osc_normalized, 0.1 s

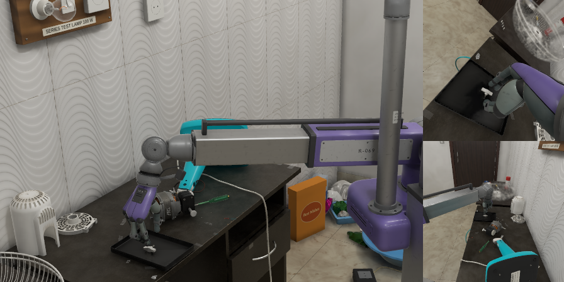R 36 795 56, 16 -18 -97, -66 71 -24, 34, tips 16 22 122, 23 72 124, 5 71 123, -8 30 71, -18 31 64. Camera -1461 875 898, 92 -16 -37, -19 -98 -5

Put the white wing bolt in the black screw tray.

[0.001, 0.000, 0.091, 0.000, 0.000, 0.000, -0.13, 0.002, -0.017, 0.000, -0.001, 0.017, -0.001, 0.001, 0.020, 0.000, -0.003, 0.001, 0.006, 0.000, 0.000, 0.000]
